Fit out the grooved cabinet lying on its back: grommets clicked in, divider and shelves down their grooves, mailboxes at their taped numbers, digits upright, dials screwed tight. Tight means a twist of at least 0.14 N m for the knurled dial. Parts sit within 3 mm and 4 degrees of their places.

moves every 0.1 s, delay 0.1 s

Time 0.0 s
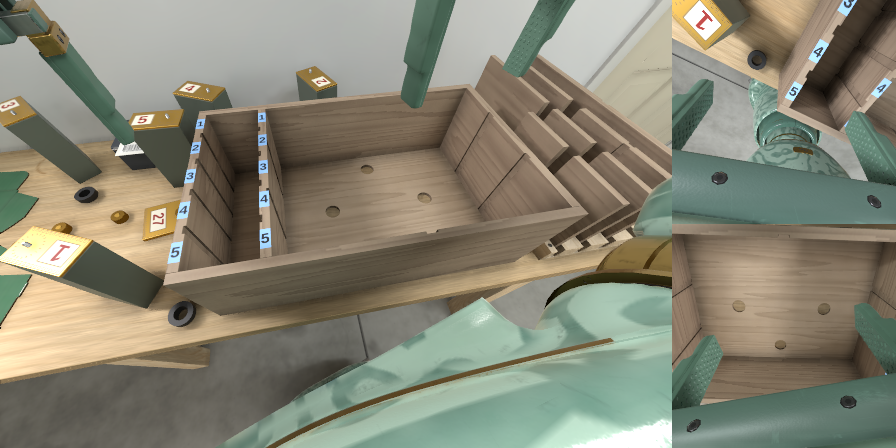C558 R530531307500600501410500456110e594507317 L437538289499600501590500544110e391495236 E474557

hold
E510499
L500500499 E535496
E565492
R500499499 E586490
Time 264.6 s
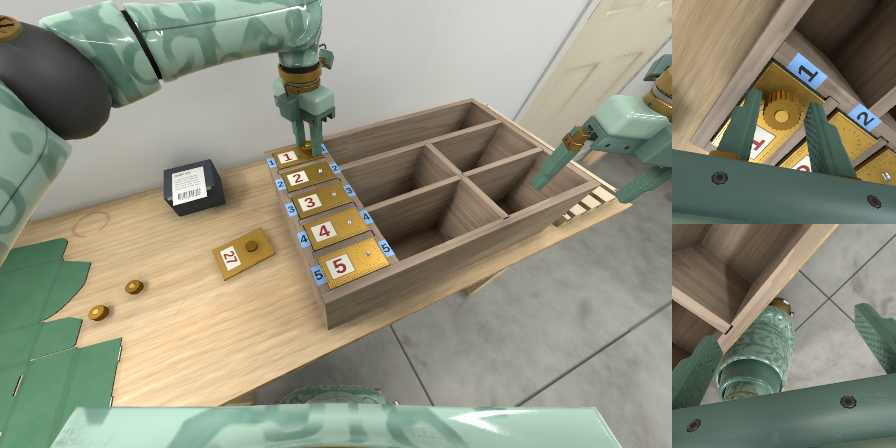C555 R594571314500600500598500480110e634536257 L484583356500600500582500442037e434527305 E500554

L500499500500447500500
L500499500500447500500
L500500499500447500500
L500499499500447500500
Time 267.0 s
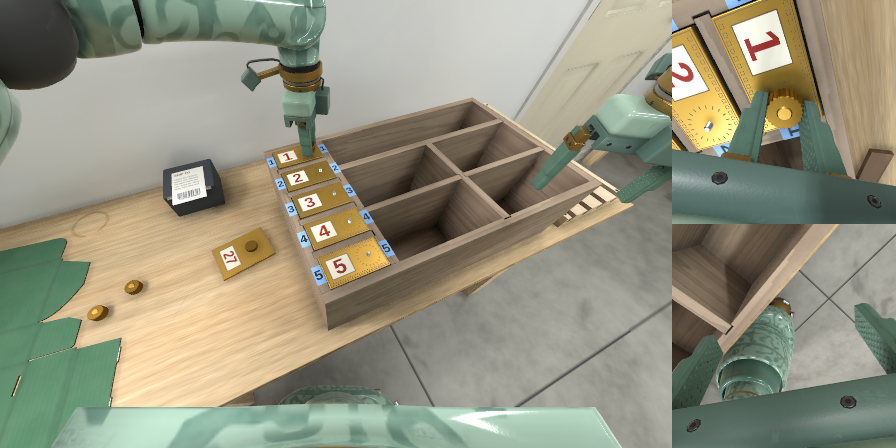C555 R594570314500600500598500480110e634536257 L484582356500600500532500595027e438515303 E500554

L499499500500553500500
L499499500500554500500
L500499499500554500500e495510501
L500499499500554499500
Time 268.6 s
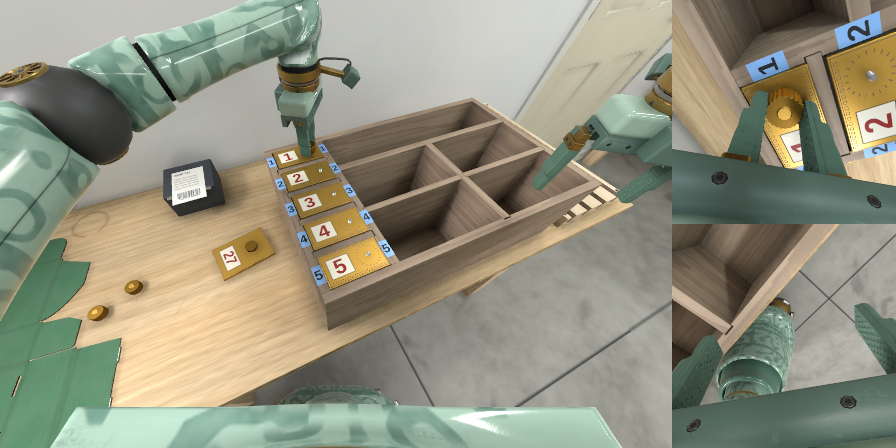C555 R594570314500600500598500480110e634536257 L484582356499600500462500407027e433537306 E500554

L501500498500554500500
L501500497500554499500
L501500497499554500500e503508499
L501500497499553500500
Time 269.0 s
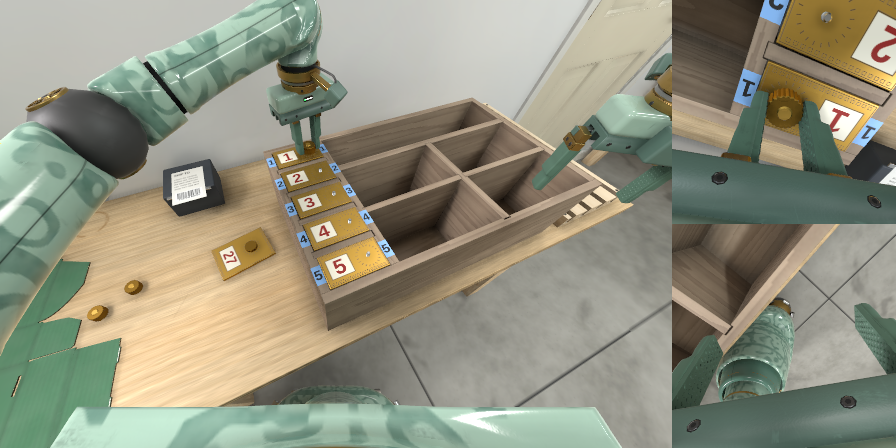C555 R594570314500600500598500480110e634536257 L484582357500600501412500453027e434541306 E500554

L501500497500554499500
L501500497500554499500
L501500497499554500500
L501500497499553500500
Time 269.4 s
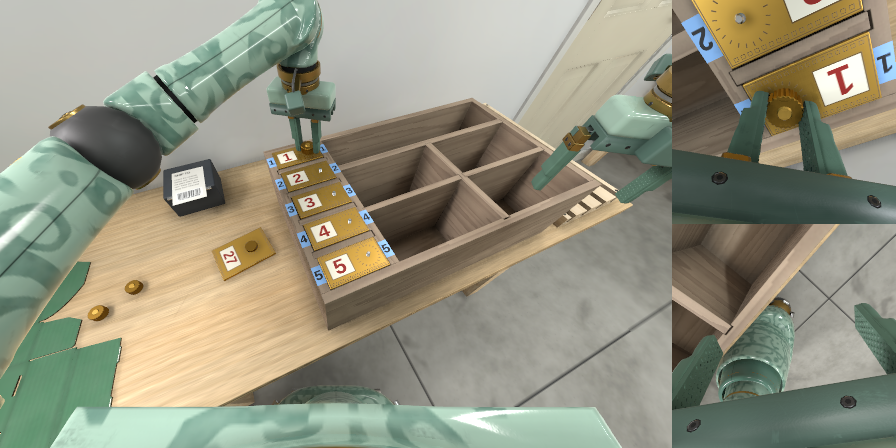C555 R594571314500600500598500480110e634536257 L484583357499600501405499531027e436545306 E500554

L501501497500554499500
L500501497500554499500
L500501497499554499500
L500501498499554500500
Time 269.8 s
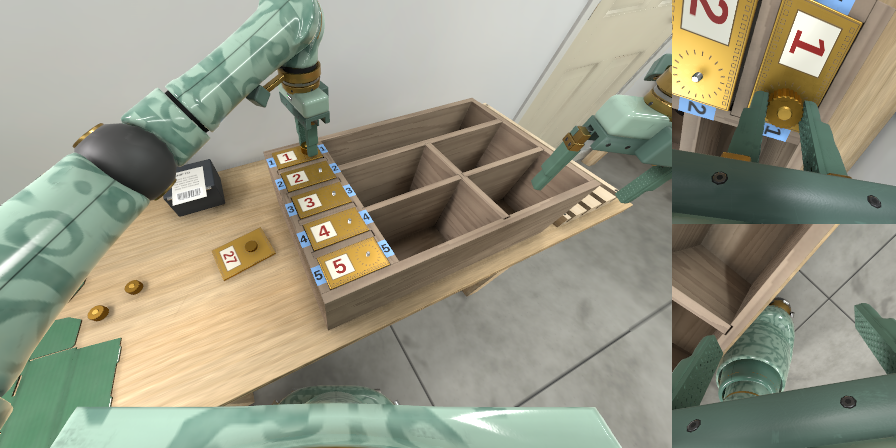C555 R594571314500600500598500480110e634536257 L484582356500600501456499590027e438550305 E500554

L500501498499554500500
L499501498499545500500e512515497
L499501498499526500500
hold
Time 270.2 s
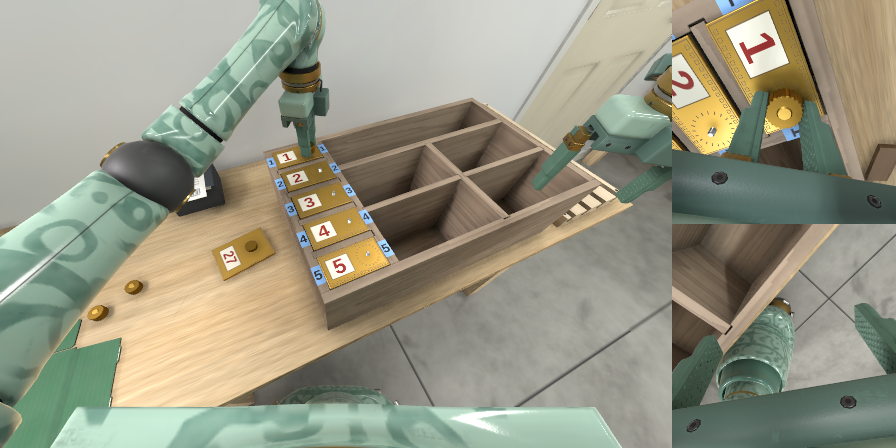C555 R594570314500600500598500480110e634536257 L484582356500600501524499597027e442555304 E500554

hold
hold
L499501499499499500510
hold
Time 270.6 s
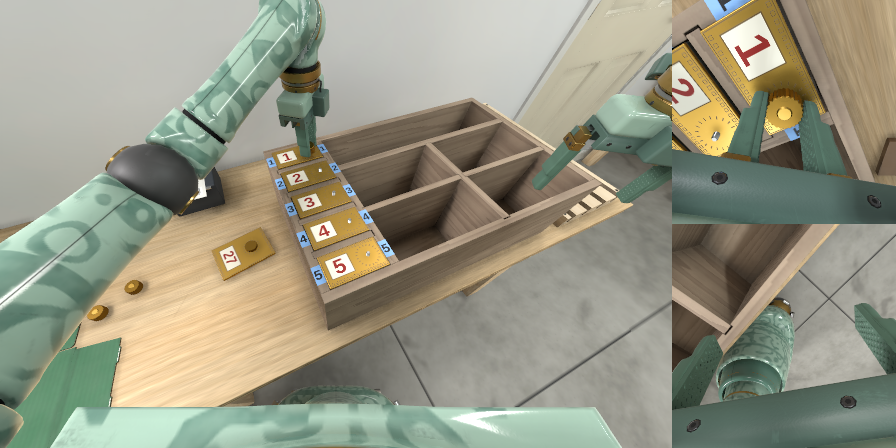C555 R594570314500600500598500480110e634536257 L484582356500600501527500596028e443556304 E500554

hold
L501499499500500500500
L501499499500492500500
L500499499500471500500
